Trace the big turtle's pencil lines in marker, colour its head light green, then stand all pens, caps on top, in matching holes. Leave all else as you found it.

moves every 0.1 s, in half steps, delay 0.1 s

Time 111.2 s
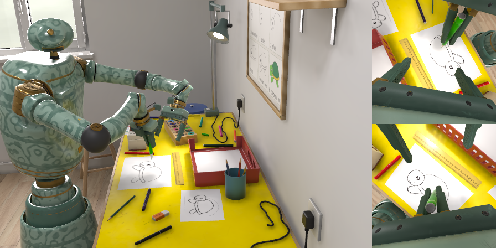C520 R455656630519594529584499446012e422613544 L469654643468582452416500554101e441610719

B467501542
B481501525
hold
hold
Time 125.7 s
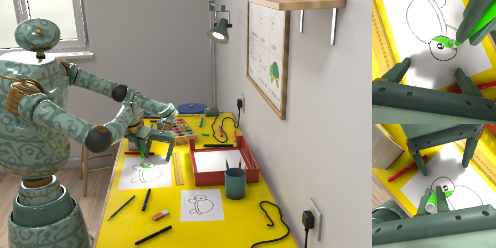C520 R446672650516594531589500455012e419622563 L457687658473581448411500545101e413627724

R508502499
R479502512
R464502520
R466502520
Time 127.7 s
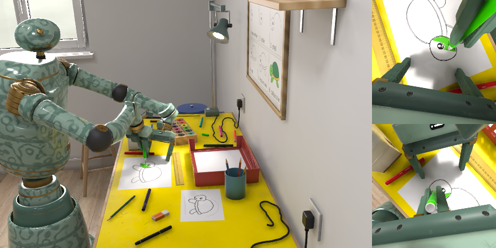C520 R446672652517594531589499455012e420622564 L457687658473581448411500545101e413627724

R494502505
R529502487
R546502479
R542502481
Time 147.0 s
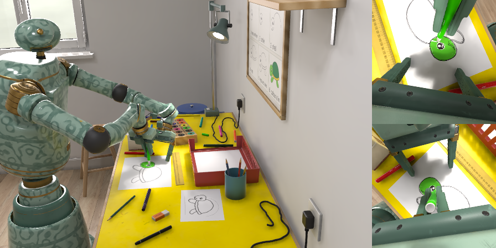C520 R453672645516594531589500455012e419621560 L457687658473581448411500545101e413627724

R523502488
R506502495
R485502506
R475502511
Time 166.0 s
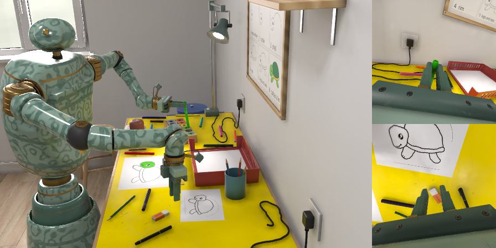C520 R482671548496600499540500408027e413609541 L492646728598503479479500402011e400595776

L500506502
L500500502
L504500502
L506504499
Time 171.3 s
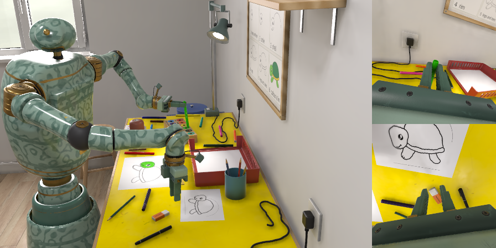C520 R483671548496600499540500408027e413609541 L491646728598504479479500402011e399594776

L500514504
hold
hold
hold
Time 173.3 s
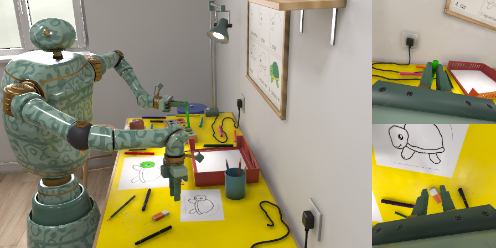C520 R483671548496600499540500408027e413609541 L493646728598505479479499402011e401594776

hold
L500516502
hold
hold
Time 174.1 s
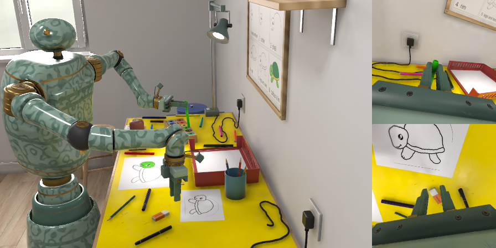C520 R483672548496600499540500408027e413609541 L493646729598505479479500402011e400594776

L485508494
L496512496
L500514498
hold
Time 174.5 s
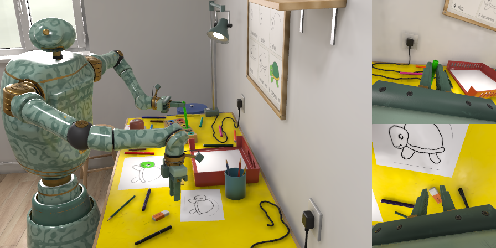C520 R483671548496600499540500408027e413609541 L491646728598503479479501402011e400594776

hold
L500506500
L500498502
L501500506
L499502510
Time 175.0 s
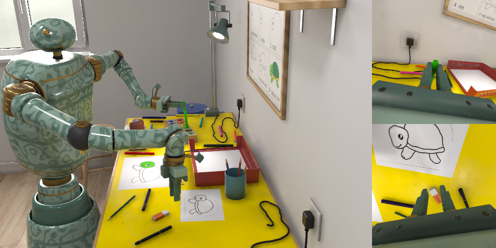C520 R483672548496600499540500408027e413609541 L491646728598505479479500402011e399594776

L499508508
L500512504
L500514502
hold
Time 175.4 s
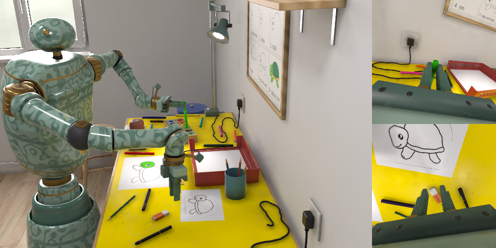C520 R482671548496600499540500408027e413609541 L490646729598503479479500402011e399594776

hold
L502504502
L504498502
L512498499
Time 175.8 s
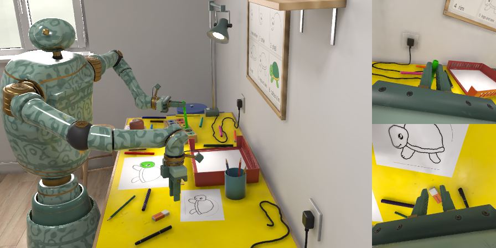C520 R483671548496600499540500408027e413609541 L490646729598504479479500402011e399594776

L517502494
L513508495
L506514499
hold
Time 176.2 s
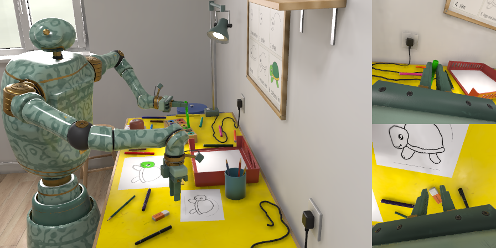C520 R483671548496600499540500408027e413609541 L493646728598504479479500402011e401594776

hold
hold
L500506502
L496498500
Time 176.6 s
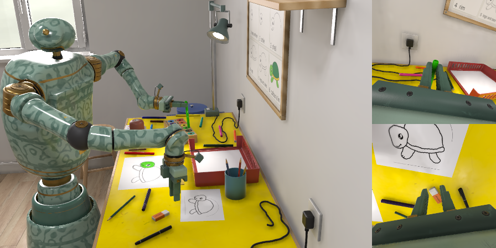C520 R482671548496600499540500408027e413609541 L493646728598504479479500402011e402594776

L488498501
L478502502
L482508500
L492512501
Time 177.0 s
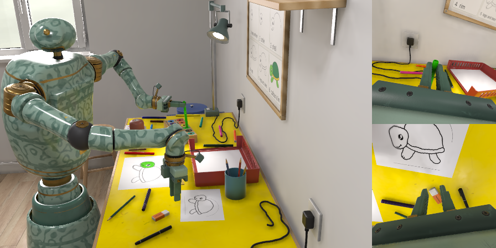C520 R483671548496600499540500408027e413609541 L490646728598505479479500402011e399594776

L500508500
hold
hold
hold
L500514500
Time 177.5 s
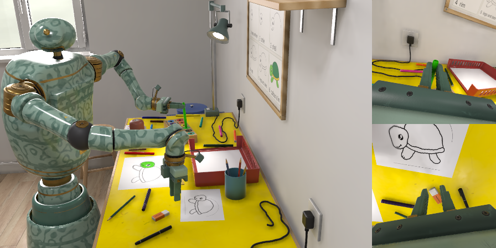C520 R483671548496600499540500408027e413609541 L490648728598505479479500402011e400594776

L500528500
L500532502
L498528500
L498516500
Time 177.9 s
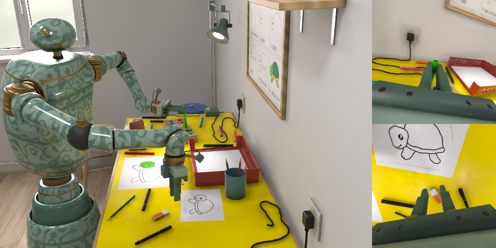C520 R483671548496600499540500408027e413609541 L490653728598505479479500402011e405595775

L498506500
hold
hold
L498504500500500502512
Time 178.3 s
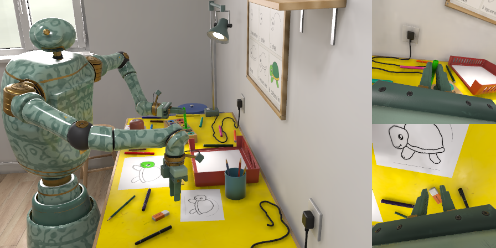C520 R483671548496600499540500408027e413609541 L490654728598504479479500402011e407596774

hold
hold
hold
R492490503 L486490503
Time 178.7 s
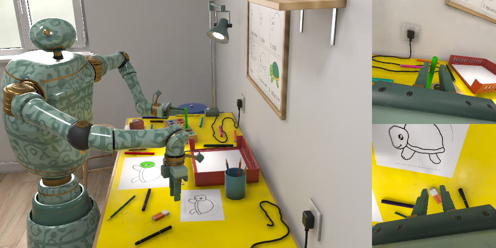C520 R483671549496600499540500408027e413609541 L490655728598505479479500402023e407596774

R479478506 L463480508
R465462510 L455466491503500512500
R453452513 L463452456511504531500e429458512
R457456513 L482452429517510542500
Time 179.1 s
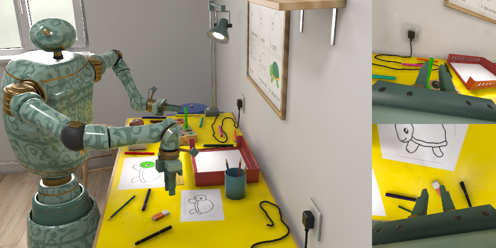C520 R477665550497600498540500408027e410608536 L483650727597513480479500402023e398593777

R471470507 L502464423516512540500
R481482506 L514474428514512535500e538478494
R487486505 L517478434514510535500e555482490
L517478434512510535500e559498488
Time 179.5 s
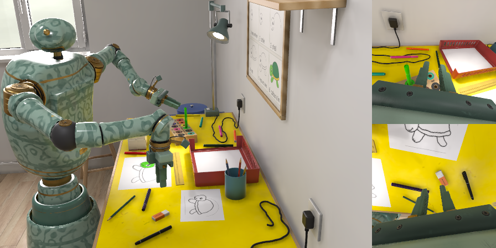C520 R471660552497600498540500408027e405604529 L484642711587543475470504405023e397586777

L517476434512510535500e563520485
L517476434512510535500e573542482
L516474428512512539500e590558462
L516472420515514545500e615564443
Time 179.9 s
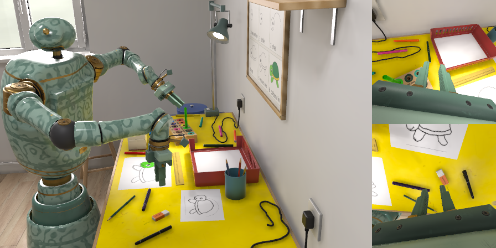C520 R471659552496600498540500408027e404603529 L488637696570566474462504407023e411590773

L510474426512514541500
L506476445509510529500
L501486472506506515500
L499496490501502506500
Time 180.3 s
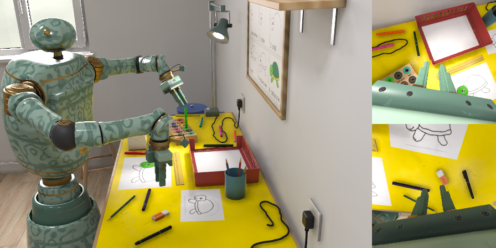C520 R471659552496600498540500408027e404604529 L491632682548584475453500412023e433600761

L500500500
hold
hold
hold
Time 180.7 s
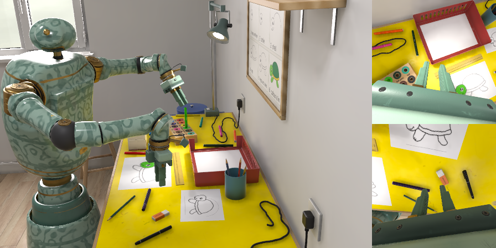C520 R471659552496600499540500408027e404604529 L491632682547585475453499412023e435600759

L498500502
B500500501
B501502506
B503506515
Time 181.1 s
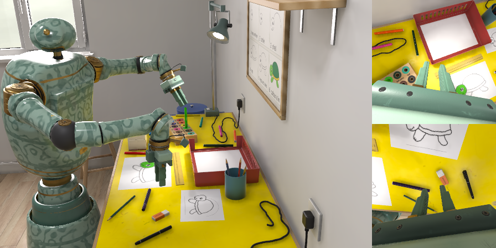C520 R471659553496600499540500408027e405604529 L491632682547585475453500412023e434600760

B504510524
L500500504500500500500 B506514533
B507517542
B508520550
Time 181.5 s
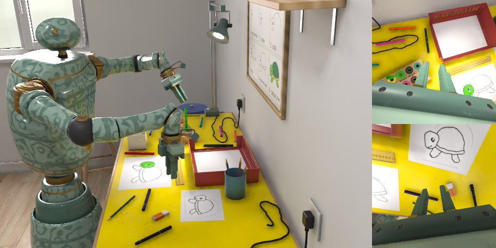C520 R482659568496600498548500412027e415604537 L491632698549585479461500408023e429600769

B509523556
B511526562
B511528569
B511530573
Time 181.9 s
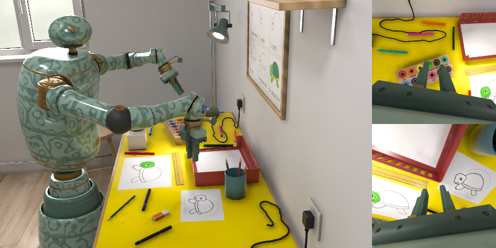C520 R501659603497600498563500422027e440604559 L486632733552585488478500402023e414600790

B512531575
B512532578
L500500500 B512533579
B513533580
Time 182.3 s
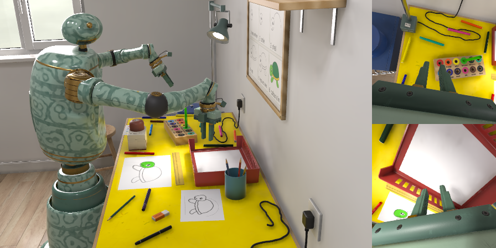C520 R516659653497600497579500439027e466604595 L471632776553585501502500400023e388600814

B513532578
B512532577
B511530573
B511528568
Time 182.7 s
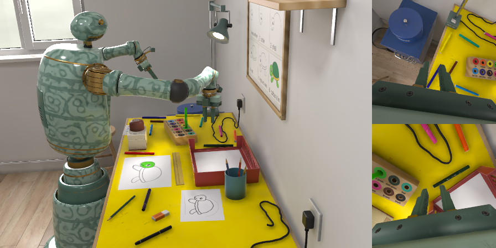C520 R519659706498600496592500460027e485604639 L446632815551585513526500403023e356600832

B510526564
B509524559
B509521552
B508518543
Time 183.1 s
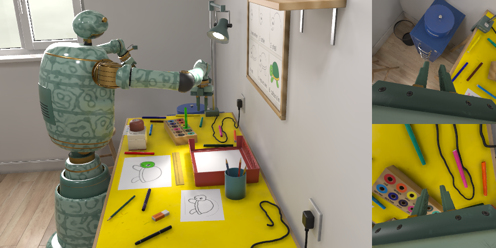C520 R512659748499600496598500478027e491604677 L419632841548585523543500410023e326600840

B506515536
B504511527
B503507518
B502503508
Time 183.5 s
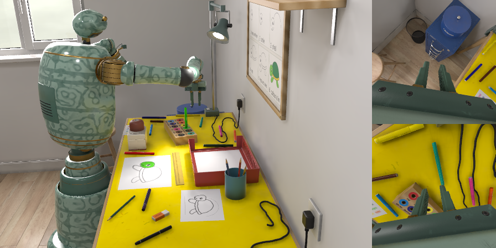C520 R505659769499600496599500488027e491604698 L403632852545585527552500415023e309600843

hold
hold
hold
hold
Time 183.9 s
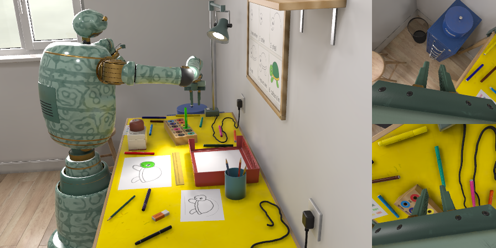C520 R504659770499600496599500488027e491604701 L402632852545585528553500415023e307600843

hold
hold
R511510513
R525522529
R533534541
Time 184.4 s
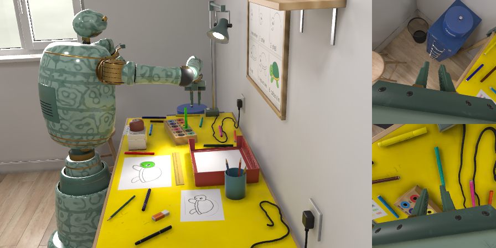C520 R506660771499600496599500488027e491604703 L402632852545585528553500415023e307600843

R537542542
R525544527502498498500
R509538513
R502520504
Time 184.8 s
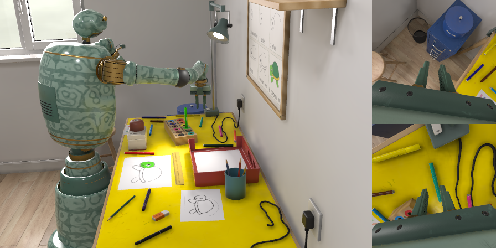C520 R512669779499600496599501489027e486608714 L402632853545585528553500415023e307600843

hold
hold
hold
hold
R500524498
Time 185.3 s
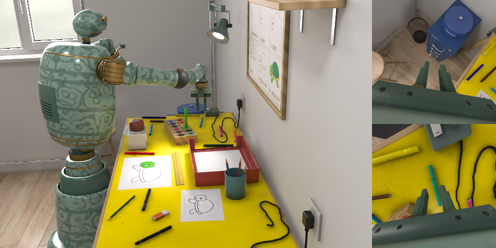C520 R513671780500600496599500489027e485610715 L402632853545585528553500415023e307600843

R500550498
R500558498
R500554498
R500540498
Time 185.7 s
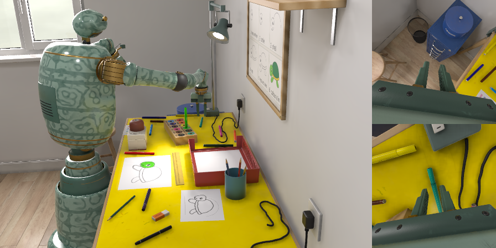C520 R513680779500600496599500489027e483614716 L402632853545585528553500415023e307600843

R500524498
hold
hold
R500498500
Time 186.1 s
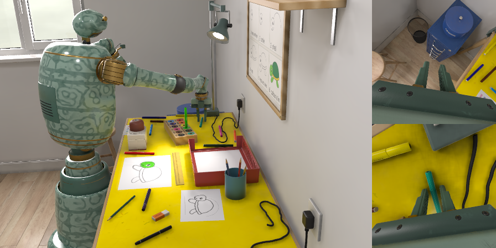C520 R513686779500600496599500489027e481617718 L402632853545585528553500415023e307600843

hold
R498498500500500500473
hold
hold
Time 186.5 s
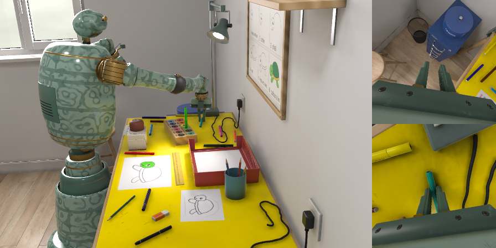C520 R513686779500600496599500489012e481617718 L402632853545585528553500415023e307600843

hold
R500496498
R500474498
R501448494502502498500
R499432474509506491500
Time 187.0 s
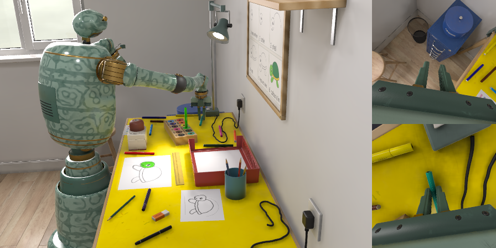C520 R513682779500600497599499489012e482616717 L402632853545585528553500415023e307600843

R497426454514510484500
R497424434522512482500e546464370
R500426422528516477500e533466356
R504428409533518474500
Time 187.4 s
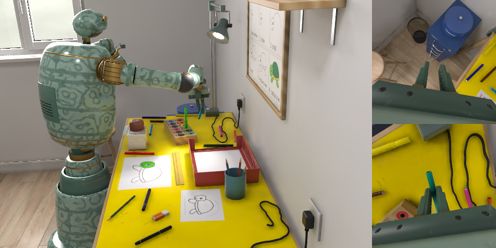C520 R513667768514599510597488480012e491610696 L402632853545585528553500415023e307600843

R512432404537520474500
R524440405543520471500
R536446404547522469500
R544456407551522468500
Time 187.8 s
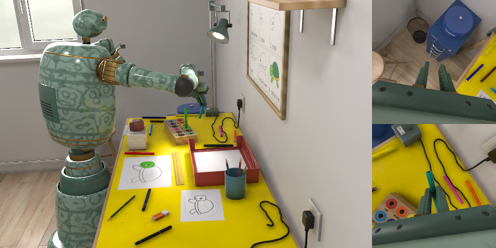C520 R517652747538586534589476460012e491604661 L402632853545585528553500415023e307600843

R547468413557520468500
R532482426553514472500
R510496441544510479500
R497506450538508482500
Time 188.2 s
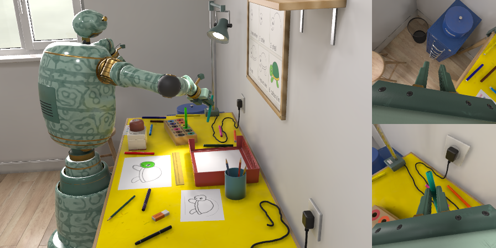C520 R525647730560557556577478439012e478596633 L402632852545585528553500415023e307600843

R483508452536506482500
R458506446535504484500
R438502442535504484500
R420496444535504486500
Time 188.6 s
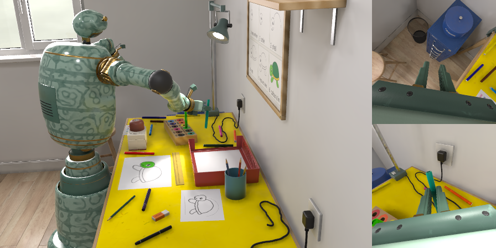C520 R518649718568534565571486431012e470590624 L402632852545585528553500415023e307600843

R407492444535502486500
R413492453533502486500
R424494468531500487500
R463502496521500492500
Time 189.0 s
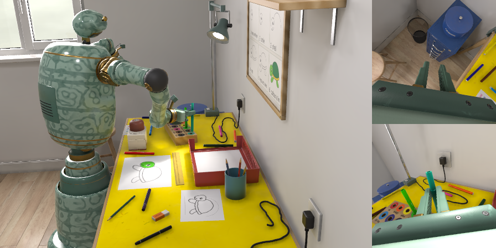C520 R499649706572511569570497428012e466587621 L402632852545585528553500415023e307600843

R506510519510500495500
R518510520
R509504509
hold
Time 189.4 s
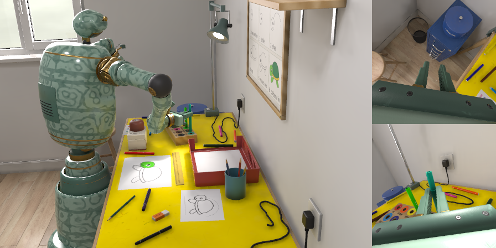C520 R498650709572504570570500428012e470593624 L402632853545585528553500415023e307600843

hold
R500506498
R502514498
R500516500
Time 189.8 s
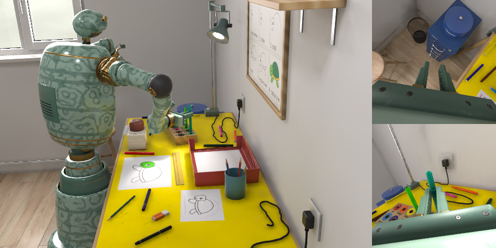C520 R498651708572504570570500428012e470594624 L402632853545585528553500415023e307600843

R500514500
R500508498
hold
hold
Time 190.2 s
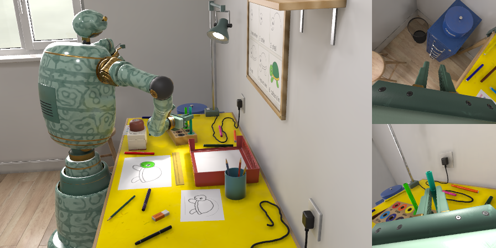C520 R499654709572504570570500428012e471596625 L402632853545585528553500415023e307600843

R500514500
R500528500
R500532498
R498528498
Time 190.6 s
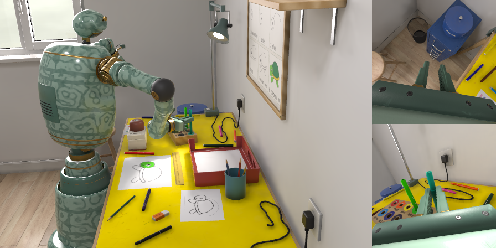C520 R499658709572504570570500428012e472598627 L402632853545585528553500415023e307600843

R498516498
hold
hold
hold
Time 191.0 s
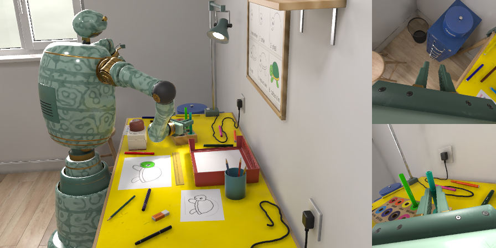C520 R499661709572503570570500428012e473602628 L402632853545585528553500415023e307600843

R500502500500500500511
hold
R500500500
hold
